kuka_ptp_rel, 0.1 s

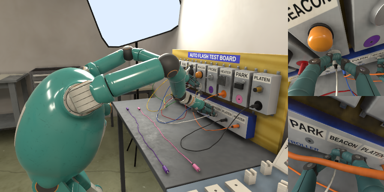R joints 130 38 -125 87 -136 48 0, 726 -85 80, 84 -4 -53, 18 -92 36, 0, tips 0 -7 144, 12 -3 142, -12 15 147. L joints 132 46 -103 86 -124 59 -27, 724 71 212, 84 4 -54, -18 -92 -35, 0, tips 0 8 144, 12 4 141, -12 -13 146. Torso joints 421. Base. Camera 44 -977 462, 30 92 -25, 95 -31 -2

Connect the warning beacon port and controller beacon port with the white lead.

R: PTP_REL {A1 -0.24, A2 -0.32, A3 0.04, A4 -0.90, A5 0.35, A6 -0.40, A7 -0.48}
L: PTP_REL {A1 -0.16, A2 -0.13, A3 0.02, A4 -0.60, A5 0.15, A6 -0.30, A7 -0.41}
L: SET_thumb({thumb_x 0.0, thumb_y -2.4, thumb_z -2.4})
L: SET_middle({middle_x 0.0, middle_y -3.0, middle_z 2.8})
